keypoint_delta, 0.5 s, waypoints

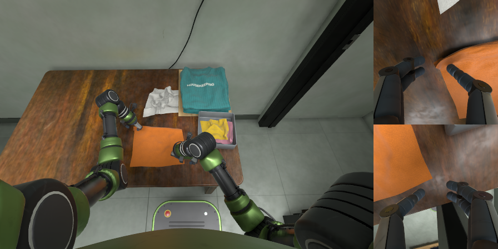R -6 762 254, 5 100 5, 97 -4 -23, 40, tips 0 -29 145, 12 28 146, -12 28 147. L -295 824 457, -6 99 9, 91 9 -41, 40, tips 0 29 146, 12 -28 146, -12 -28 147. Base. Head 0 60. Camera 859, 0 87 50, 100 0 0

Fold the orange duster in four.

R487508509490499493501500504t500500500i500500500m500500500 L501473481509500504494502491t500501499i500499500m500499500 B500500500 E501500
